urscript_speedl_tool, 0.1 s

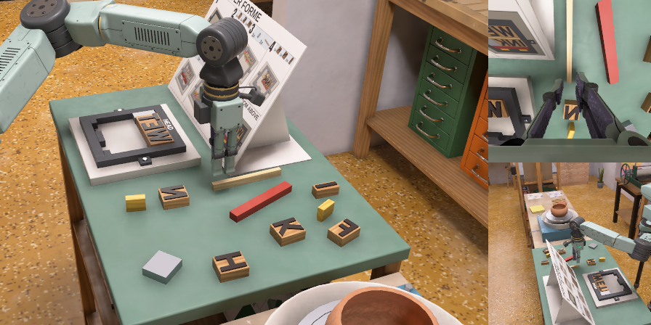R -19 648 979, 0 100 0, 42 0 -91, 22. Base. Camera 713, 2 55 83, 100 -4 0

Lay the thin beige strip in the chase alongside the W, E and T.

speedl(in_tool([0.001, -0.004, 0.084, 0.00, 0.00, 0.00]), a=5)
rq_move(208)
set_base([0.000, 0.000, 0.00])
